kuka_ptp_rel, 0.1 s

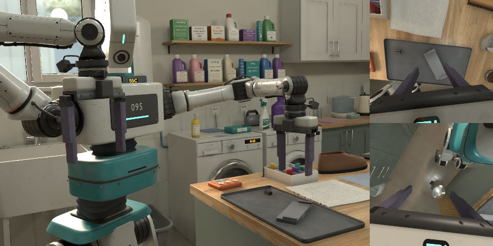R joints 2 130 30 130 -40 85 -132, 269 -258 1132, 0 0 -100, 0 100 0, 128. L joints 103 48 -99 84 -82 92 110, 522 301 998, 0 1 -100, 96 -26 -1, 84. Torso joints 372. Base. Camera 893 -782 1279, -58 80 -11, 81 58 -4

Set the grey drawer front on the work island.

R: PTP_REL {A1 0.00, A2 0.05, A3 0.04, A4 0.03, A5 0.04, A6 -0.03, A7 0.04}
L: PTP_REL {A1 -1.16, A2 -1.03, A3 -0.62, A4 -0.07, A5 -0.41, A6 -1.64, A7 5.36}
